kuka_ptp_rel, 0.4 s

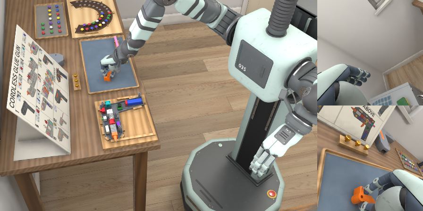R joints 131 10 -21 115 16 10 48, 434 -457 24, 0 1 -100, 38 -92 -1, 0, tips 11 30 104, 19 49 106, 6 37 55, -8 34 50. L joints 170 61 50 120 79 -16 -37, 419 309 305, 0 0 -100, -100 0 0, 81, tips 13 10 103, 18 -89 104, 3 -89 105, -11 -90 102. Torso joints 666. Base. Camera 1007 569 1096, -44 -53 -73, -80 60 4

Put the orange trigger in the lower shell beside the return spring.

R: PTP_REL {A1 6.76, A2 -2.92, A3 -0.24, A4 1.89, A5 1.06, A6 -6.04, A7 0.24}
R: GRIP(0.4)
R: SET_thumb({thumb_x 3.1, thumb_y 0.3, thumb_z -0.5})
R: SET_index({index_x 0.6, index_y -1.9, index_z -1.4})
R: SET_middle({middle_x 0.0, middle_y 1.0, middle_z -0.9})
R: SET_ring({ring_x 0.0, ring_y 1.3, ring_z -2.0})
L: PTP_REL {A1 -0.01, A2 0.03, A3 -0.03, A4 -0.05, A5 0.00, A6 0.01, A7 -0.07}
